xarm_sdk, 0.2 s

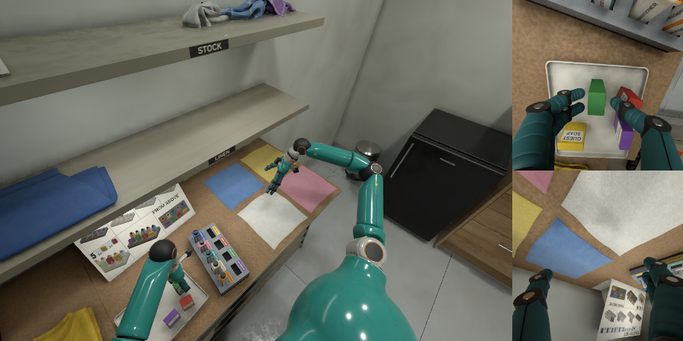R 600 -253 159, 33 41 -85, -79 62 0, 126, tips 0 -75 146, 12 74 147, -12 74 147. L 495 294 78, -1 0 -100, -99 -17 1, 36, tips 0 27 146, 12 -26 147, -12 -26 147. Base. Camera 114 325 949, 50 -51 -70, -68 -74 5
right.set_servo_cartesian([599.7, -252.5, 158.6, 179.9, 31.8, -128.3])
right.set_gripper_position(850)
right.move_thumb(0.0, -74.9, 145.6)
right.move_index(11.5, 73.6, 146.7)
right.move_middle(-11.5, 73.6, 146.7)
left.set_servo_cartesian([495.3, 293.8, 77.9, 179.6, 0.2, -80.4])
left.set_gripper_position(244)
left.move_thumb(0.0, 27.0, 145.8)
left.move_index(11.5, -26.1, 147.2)
left.move_middle(-11.5, -26.5, 146.9)
base.move(0.0, 0.0, 0.0)

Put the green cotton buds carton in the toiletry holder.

right.set_servo_cartesian([599.8, -252.7, 158.4, 179.9, 31.8, -128.3])
left.set_servo_cartesian([495.3, 293.8, 73.4, 179.7, 0.2, -80.3])
left.set_gripper_position(243)
left.move_thumb(0.0, 27.4, 145.8)
left.move_index(11.5, -26.0, 147.2)
left.move_middle(-11.5, -26.3, 146.9)
base.move(0.0, 0.1, 0.0)
